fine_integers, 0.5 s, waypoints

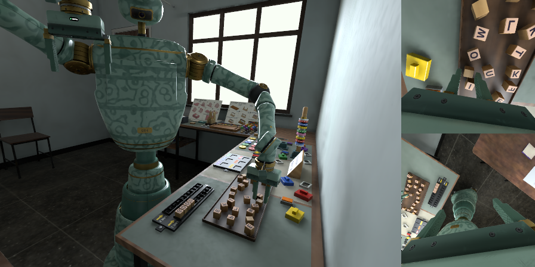R 385 -147 469, 0 0 -100, 0 -100 0, 110. L 417 410 38, -1 0 -100, -78 -63 1, 31. Base. Camera 965 6 437, -93 27 -24, 27 96 4
38496,-14692,46919,31408,-20,-69,11000,41689,40968,3839,28306,-13547,-199,3095,0,0,0

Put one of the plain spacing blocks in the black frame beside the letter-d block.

38479,-14710,46926,31411,-1,-29,11000,41686,40847,2748,28316,-13563,-169,3095,-5,-4,0
